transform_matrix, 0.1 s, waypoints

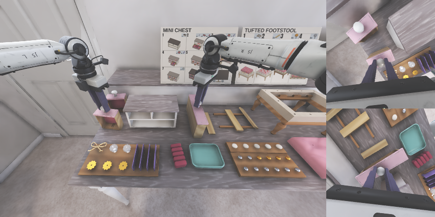R 581 -178 144, 0 1 -100, -75 66 0, 29. L 542 285 144, 0 0 -100, -40 -91 0, 29. Base. Head 0 42. Camera 152 0 491, 74 0 -67, 0 -100 0
right matrix: -0.659 -0.752 0.002 0.581 -0.752 0.659 0.006 -0.178 -0.006 0.002 -1.000 0.144; gripper: 0.029
left matrix: 0.914 -0.405 0.003 0.542 -0.405 -0.914 0.000 0.285 0.002 -0.001 -1.000 0.144; gripper: 0.029
base: 0.000 0.000 0.000
head: 0.002 0.734

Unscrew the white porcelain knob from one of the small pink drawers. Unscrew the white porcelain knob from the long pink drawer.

right matrix: -0.030 -1.000 0.007 0.581 -1.000 0.030 0.001 -0.178 -0.002 -0.007 -1.000 0.140; gripper: 0.000
left matrix: 0.964 0.265 0.002 0.542 0.265 -0.964 0.002 0.285 0.002 -0.002 -1.000 0.139; gripper: 0.000
base: 0.001 0.000 0.000
head: -0.003 0.729
